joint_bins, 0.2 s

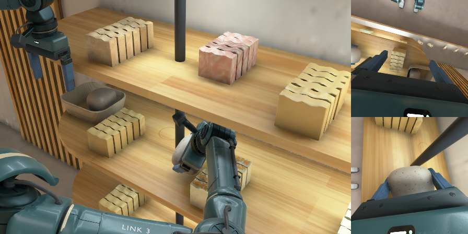R joints 65 58 -69 93 102 -51 100, 552 -209 1032, 36 62 -70, 87 5 49, 94. L joints 121 31 -94 100 118 -96 70, 406 96 1222, 0 0 -100, 0 100 0, 110. Torso joints 472. Camera -114 -639 1653, 69 48 -54, 57 -82 0

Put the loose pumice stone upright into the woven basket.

125 137 125 153 97 147 124 206 128 128 128 128 128 128 128 255 128
